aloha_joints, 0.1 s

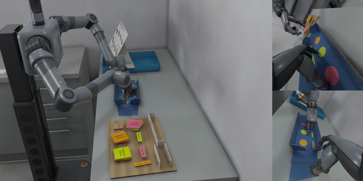R joints 27 50 -48 113 58 -52 -4, 510 -82 84, -3 5 -100, 53 85 3, 40, tips 18 6 121, 27 81 113, 6 44 75, -13 40 67. L joints 66 64 -107 106 73 -6 -30, 521 147 15, 31 1 -95, -7 100 -1, 71, tips 17 12 121, 29 -108 123, 6 -44 75, -13 -40 67. Torso joints 770. Base. Camera 454 -1511 909, 6 88 -47, 100 -9 -3
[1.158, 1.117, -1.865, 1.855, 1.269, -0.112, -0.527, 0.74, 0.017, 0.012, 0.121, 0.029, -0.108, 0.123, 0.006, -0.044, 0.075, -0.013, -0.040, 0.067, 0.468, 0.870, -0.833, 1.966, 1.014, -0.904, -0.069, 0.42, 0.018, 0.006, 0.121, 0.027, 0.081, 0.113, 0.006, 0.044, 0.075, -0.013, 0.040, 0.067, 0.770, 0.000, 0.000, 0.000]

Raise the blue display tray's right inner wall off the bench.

[1.124, 1.088, -1.853, 1.806, 1.250, -0.123, -0.508, 0.59, 0.025, 0.008, 0.122, 0.029, -0.104, 0.124, 0.006, -0.044, 0.075, -0.013, -0.040, 0.067, 0.468, 0.918, -0.812, 1.896, 1.300, -0.817, -0.452, 0.29, 0.018, 0.017, 0.118, 0.027, 0.074, 0.110, 0.006, 0.044, 0.074, -0.013, 0.040, 0.066, 0.768, 0.000, 0.000, 0.000]
